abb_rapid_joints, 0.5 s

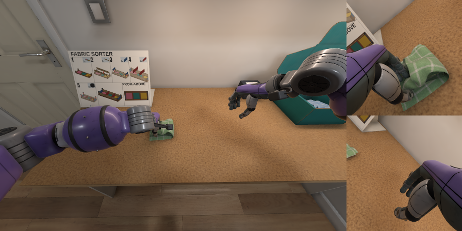R joints 103 73 -68 122 70 -64 30, 503 -241 163, 1 1 -100, 94 35 1, 32, tips 15 23 124, 21 70 125, 4 70 125, -13 71 121. L joints 92 39 -80 117 30 -84 78, 508 79 27, 0 0 -100, -100 -1 0, 27, tips 15 -27 124, 21 -68 125, 4 -69 125, -12 -66 122. Torso joints 363. Base. Head 0 46. Camera 186 0 464, 70 0 -72, 0 -100 0
T_ROB_R: MoveAbsJ [103.4,73.0,-67.6,121.5,70.3,-63.9,30.3], vmax, fine, tool0;
T_ROB_R: g_MoveTo 32.0;
T_ROB_R: Set_thumb [14.8,23.0,124.3];
T_ROB_R: Set_index [20.9,69.9,125.0];
T_ROB_R: Set_middle [3.9,70.1,125.3];
T_ROB_R: Set_ring [-12.7,70.6,121.4];
T_ROB_L: MoveAbsJ [92.0,38.6,-80.2,117.2,29.8,-84.2,78.0], vmax, fine, tool0;
T_ROB_L: g_MoveTo 26.5;
T_ROB_L: Set_thumb [15.2,-26.9,124.4];
T_ROB_L: Set_index [21.3,-68.1,125.3];
T_ROB_L: Set_middle [4.3,-68.8,125.2];
T_ROB_L: Set_ring [-12.4,-66.0,121.7];
Set_torso [363.2];
Set_base [0.0,0.0,0.0];
Set_head [0.0,45.9];

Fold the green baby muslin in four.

T_ROB_R: Set_thumb [14.9,22.9,124.3];
T_ROB_R: Set_index [21.0,69.9,125.0];
T_ROB_R: Set_middle [3.9,70.0,125.3];
T_ROB_R: Set_ring [-12.7,71.3,121.3];
T_ROB_L: MoveAbsJ [91.7,38.9,-80.3,118.3,29.4,-84.8,78.5], vmax, fine, tool0;
T_ROB_L: g_MoveTo 2.4;
T_ROB_L: Set_thumb [16.3,-42.1,120.4];
T_ROB_L: Set_index [20.6,-57.5,123.2];
T_ROB_L: Set_middle [4.3,-62.7,124.4];
T_ROB_L: Set_ring [-12.4,-61.3,121.7];
Set_head [0.0,46.1];
